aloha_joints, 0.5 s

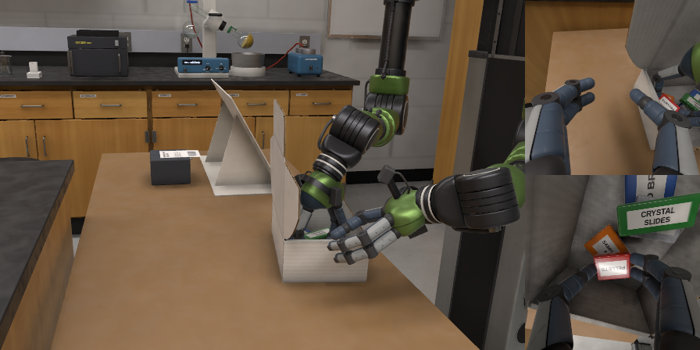R joints -45 1 99 -23 -67 -144, 425 63 44, 0 -1 -100, -98 -19 0, 45, tips 0 -30 145, 12 31 146, -12 31 146. L joints 28 -16 109 68 -101 19, 464 197 120, 76 -41 -50, -48 -88 0, 49, tips 0 33 145, 12 -33 146, -12 -33 146. Torso joints 638. Base. Camera 887 856 464, -38 -88 -29, -92 39 3
[0.485, -0.275, 1.907, 1.182, -1.762, 0.339, 0.39, 0.000, 0.033, 0.145, 0.012, -0.033, 0.146, -0.012, -0.033, 0.146, -0.778, 0.011, 1.733, -0.399, -1.169, -2.512, 0.35, 0.000, -0.030, 0.145, 0.012, 0.031, 0.146, -0.012, 0.031, 0.146, 0.638, 0.000, 0.000, 0.000]

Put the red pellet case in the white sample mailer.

[0.481, -0.273, 1.903, 1.181, -1.757, 0.340, 0.39, 0.000, 0.034, 0.145, 0.012, -0.033, 0.146, -0.012, -0.033, 0.146, -0.777, 0.007, 1.703, -0.405, -1.133, -2.497, 0.24, 0.000, -0.016, 0.142, 0.012, 0.019, 0.144, -0.012, 0.018, 0.143, 0.638, 0.000, 0.000, 0.000]
